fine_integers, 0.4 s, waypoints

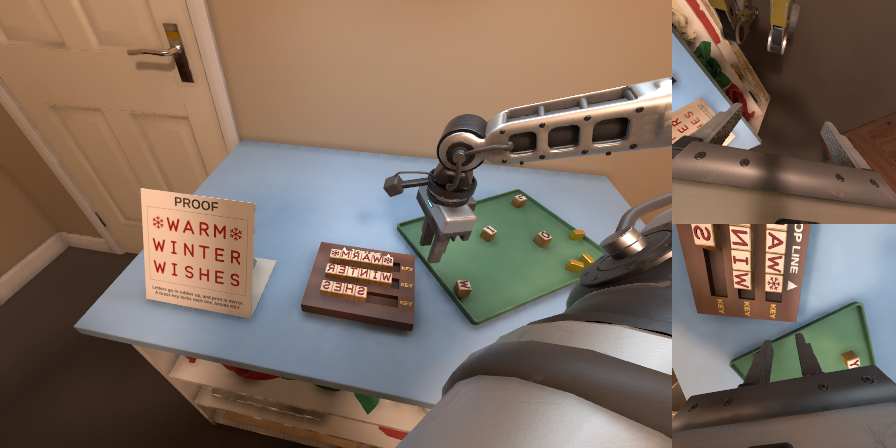R 295 -411 69, 0 0 -100, 86 -50 0, 32. L 283 189 277, 0 0 -100, 0 100 0, 110. Base. Head -37 43. Camera 106 -50 474, 58 -44 -68, -61 -79 0
29481,-41125,6944,-27241,-15632,-13,3194,28319,18927,27700,0,-31404,25,11000,0,0,0,-6532,7506

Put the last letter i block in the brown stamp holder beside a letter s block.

27304,-56740,6736,-24005,-20185,-60,3194,28326,18920,27703,-1,-31405,18,11000,0,0,0,-6526,7506
